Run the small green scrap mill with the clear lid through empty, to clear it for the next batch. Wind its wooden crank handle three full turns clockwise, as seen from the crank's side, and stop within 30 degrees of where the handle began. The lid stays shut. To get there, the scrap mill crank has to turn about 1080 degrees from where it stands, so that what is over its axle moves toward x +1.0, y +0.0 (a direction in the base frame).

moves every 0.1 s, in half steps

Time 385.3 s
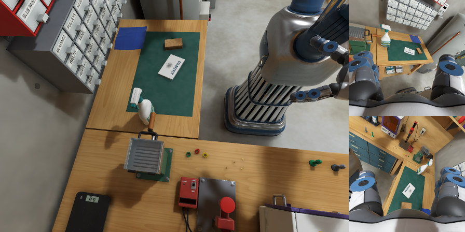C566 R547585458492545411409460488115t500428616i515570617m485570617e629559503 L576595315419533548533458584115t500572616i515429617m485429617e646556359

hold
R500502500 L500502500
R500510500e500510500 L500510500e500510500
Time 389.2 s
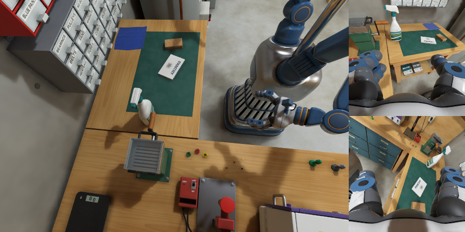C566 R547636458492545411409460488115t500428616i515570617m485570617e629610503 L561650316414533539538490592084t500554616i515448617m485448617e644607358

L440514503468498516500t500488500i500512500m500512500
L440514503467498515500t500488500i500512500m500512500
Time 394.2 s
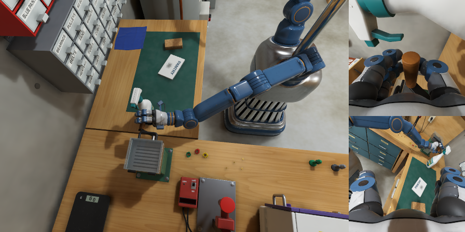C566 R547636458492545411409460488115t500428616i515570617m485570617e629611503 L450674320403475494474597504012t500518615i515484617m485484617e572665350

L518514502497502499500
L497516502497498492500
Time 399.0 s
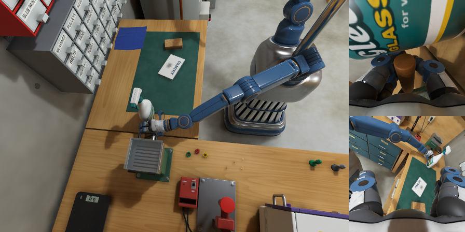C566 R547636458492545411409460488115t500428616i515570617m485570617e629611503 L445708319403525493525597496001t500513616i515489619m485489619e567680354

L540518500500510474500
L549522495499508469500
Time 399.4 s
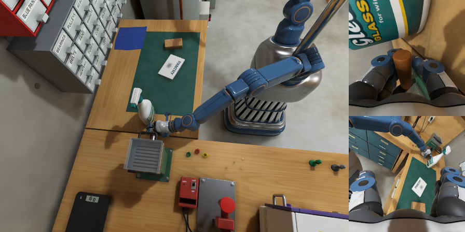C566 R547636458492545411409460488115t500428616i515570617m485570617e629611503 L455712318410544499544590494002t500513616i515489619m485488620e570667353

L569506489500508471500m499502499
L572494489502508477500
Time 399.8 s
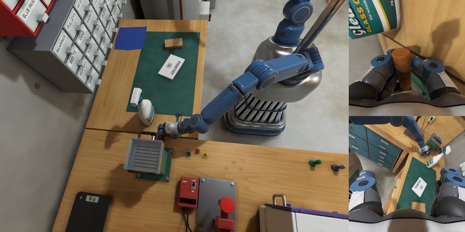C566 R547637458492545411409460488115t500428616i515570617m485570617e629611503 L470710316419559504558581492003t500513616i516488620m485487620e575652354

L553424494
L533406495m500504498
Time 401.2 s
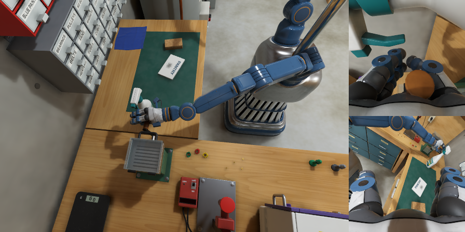C566 R547636458492545411409460488115t500428616i515570617m485570617e629611503 L445671319401502489502600500000t500511615i515489620m484489619e570664354

L476504506503496531500
L495502508503502531500
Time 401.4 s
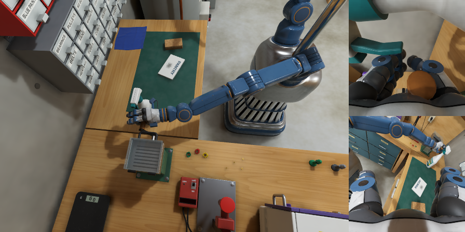C566 R547636458492545411409460488115t500428616i515570617m485570617e629611503 L442672319401492487492600502000t500512616i515489620m484489619e568673355

L517502504501508528500
L534506502498514523500
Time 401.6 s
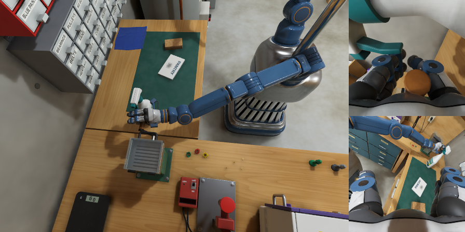C566 R547636458492545411409460488115t500428616i515570617m485570617e629611503 L443672320402482490482598503001t500513616i515489620m484489619e568674353

L542506502499512517500
L541510504499508510500
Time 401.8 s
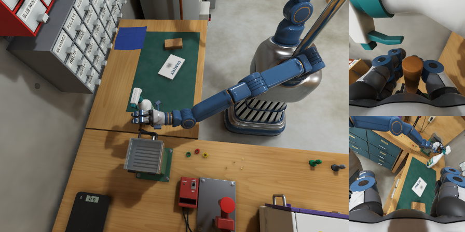C566 R547636458492545411409460488115t500428616i515570617m485570617e629611503 L448673320403475494475597504001t500513616i515489620m484489619e571669350

L528514506
L511514502498500497500
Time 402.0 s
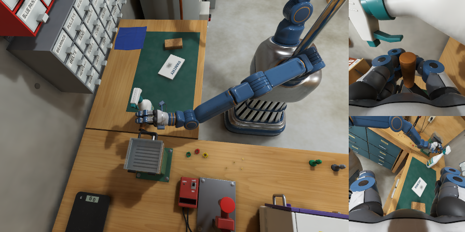C566 R547636458492545411409460488115t500428616i515570617m485570617e629611503 L451675320404474496474596504003t500515617i515489620m484489619e572666348

L489518502500496488500
L472526504500494481500t500498499
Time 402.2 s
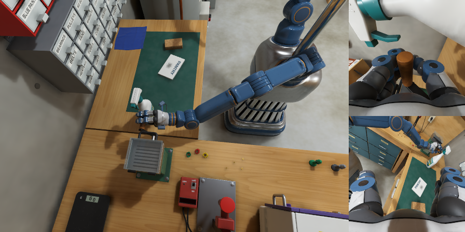C566 R547636458492545411409460488115t500428616i515570617m485570617e629611503 L450676320403477494477597503003t500514616i515489620m484487620e572666349

L462540503499492477500
L459550503498490475500m501503500
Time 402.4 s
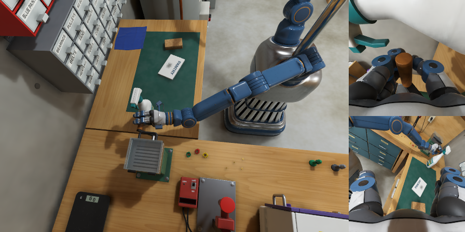C566 R547636458492545411409460488115t500428616i515570617m485570617e629611503 L446679321401485492485599502003t500513616i516489620m485487620e570669351

L469556503497494473500t500501500
L479560501496498472500t500501500m500504499
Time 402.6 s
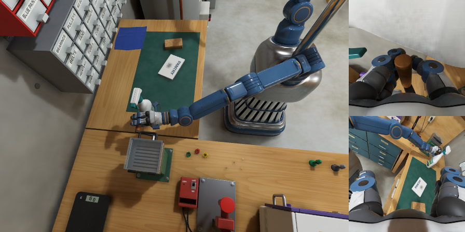C566 R547636458492545411409460488115t500428616i515570617m485570617e629611503 L442685321401495489495600501003t500513616i516489620m485486621e568676354

L493562500495500474500m500505498
L504566500496504476500m500506497
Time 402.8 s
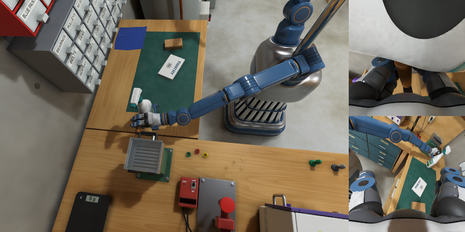C566 R547636458492545411409460488115t500428616i515570617m485570617e629611503 L441692321401504490504600499003t500514616i516489620m485486621e567681355

L516572492499508472500m500506497
L525576486497508466500
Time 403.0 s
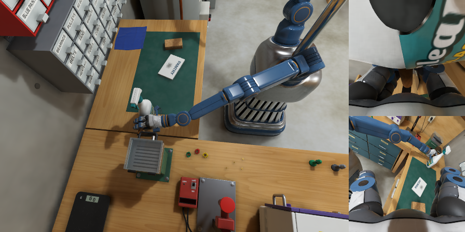C566 R547636458492545411409460488115t500428616i515570617m485570617e629611503 L442699321401514493514599498002t500514616i516489620m486489620e567682355

L539568487496508464500
L553552490498508463500m499503498
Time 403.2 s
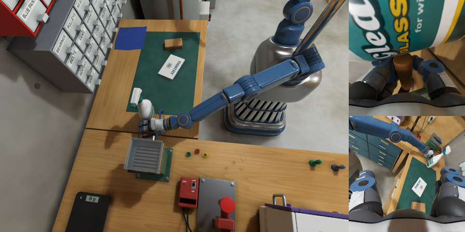C566 R547636458492545411409460488115t500428616i515570617m485570617e629611503 L446707319404527495527596495002t500514616i516489620m486490619e567678354

L567534490499510462500
L575522487499510462500
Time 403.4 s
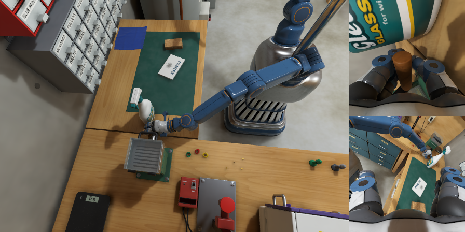C566 R547636458492545411409460488115t500428616i515570617m485570617e629611503 L453711318408540498540591494001t500514616i516489620m485490619e569669353

L582508487502510466500m499502499
L585498488502508470500
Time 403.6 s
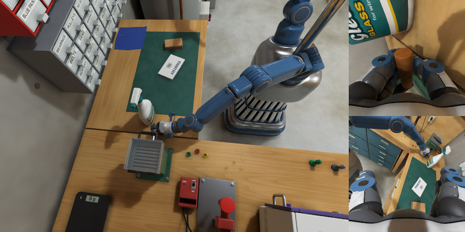C566 R547636458492545411409460488115t500428616i515570617m485570617e629611503 L461713317414552502552585492001t500513616i516489620m485490619e571661353

L579474489502508482500m499502499
L571448492502506489500
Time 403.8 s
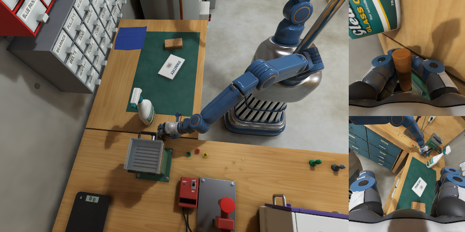C566 R547637458492545411409460488115t500428616i515570617m485570617e629611503 L470710316419558504558581491002t500514616i516489620m485490619e575652353

L553424494e534428512
L533406495i499501499e529442515
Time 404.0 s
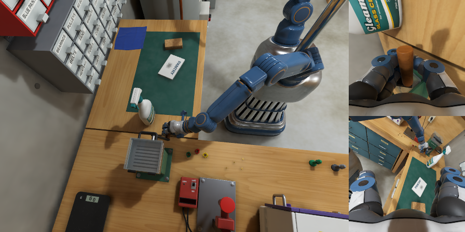C566 R547636458492545411409460488115t500428616i515570617m485570617e629611503 L476703315421560506560580491004t500515617i516488620m484489619e579644354

L497396499500498512500t500498499e519462511
L461390506498494523500t500493497
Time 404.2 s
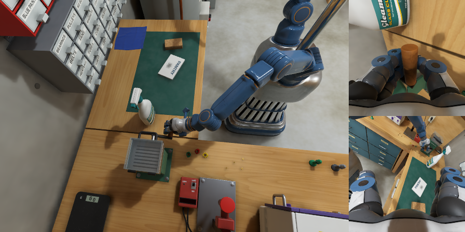C566 R547636458492545411409460488115t500428616i515570617m485570617e629611503 L477693315419558505558581492006t500519618i515489619m484491619e582640355

L436408511497492528500t500492497m500499501
L427424509499490532500t500493497
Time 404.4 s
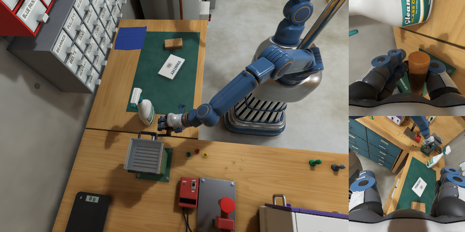C566 R547636458492545411409460488115t500428616i515570617m485570617e629611503 L471683316413550502549587493002t500515616i515489619m484491618e581640356

L424444508500488533500t500495498
L424458508498488534500m501499500
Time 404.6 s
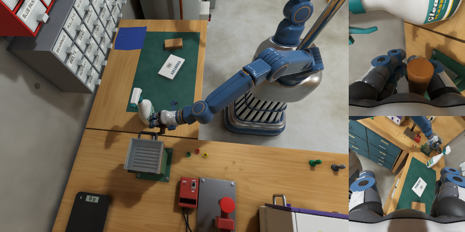C566 R547636458492545411409460488115t500428616i515570617m485570617e629611503 L463677316408539498539592495000t500512615i515489619m484490619e579643356

L433468507501488535500i501500500
L444476505501490535500
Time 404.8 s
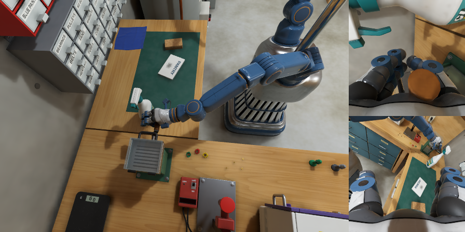C566 R547636458492545411409460488115t500428616i515570617m485570617e629611503 L455673317404526494526596496000t500511615i515489619m485490619e576648355

L449490507503492534500
L451502505503492534500t500501500
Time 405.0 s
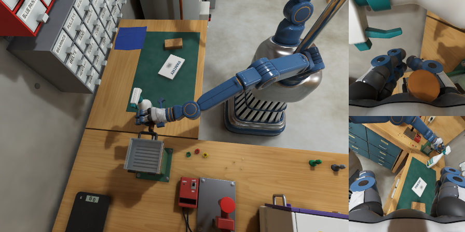C566 R548636458492545411409460488115t500428616i515570617m485570617e629611503 L450671318401514492514599498000t500510615i515489619m485489619e574655354

L451506505505490533500t500501501
L457506504503490531500t500502501
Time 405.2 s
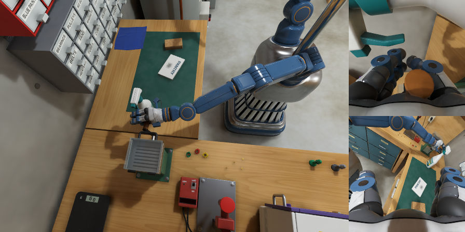C566 R547636458492545411409460488115t500428616i515570617m485570617e629611503 L445672319401502488502600500000t500511615i516489619m485489619e570663354

L476504506503496531500t500502501
L493502507502502529500t500502501
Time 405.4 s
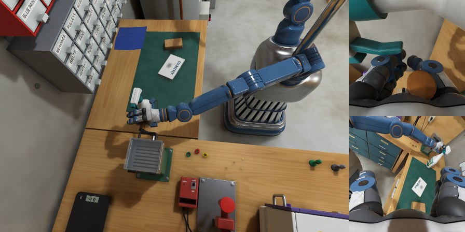C566 R547636458492545411409460488115t500428616i515570617m485570617e629611503 L442672319401492487492600502000t500512615i516489619m485489619e568673355

L500498504501502521500
hold
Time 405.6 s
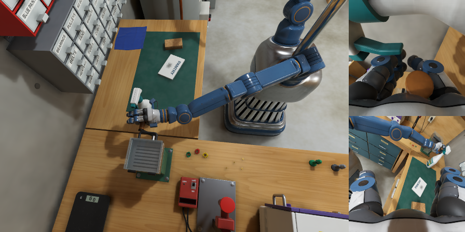C566 R547636458492545411409460488115t500428616i515570617m485570617e629611503 L442671319402484487483599503001t500513616i516489619m485489619e567676355

hold
hold
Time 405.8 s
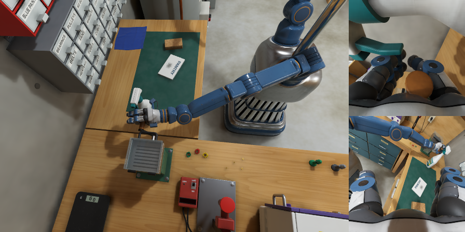C566 R547636458492545411409460488115t500428616i515570617m485570617e629611503 L442672320402483487483598503001t500513616i516489619m485489619e567677355

L517504501500506507500
L534506502498514516500
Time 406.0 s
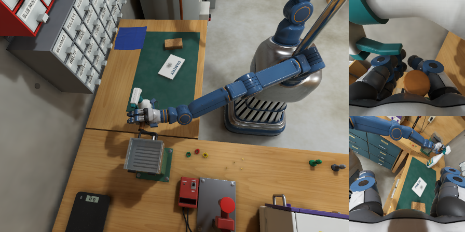C566 R547636458492545411409460488115t500428616i515570617m485570617e629611503 L443673320402482489481598503001t500513616i516489619m485489619e568674354

L543504501499514517500
L542510502499508510500
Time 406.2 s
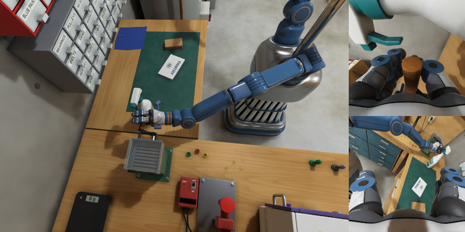C566 R547636458492545411409460488115t500428616i515570617m485570617e629611503 L448673320403475494475597504001t500513616i516489619m485489619e571669350

L527510504
L511510502498500497500
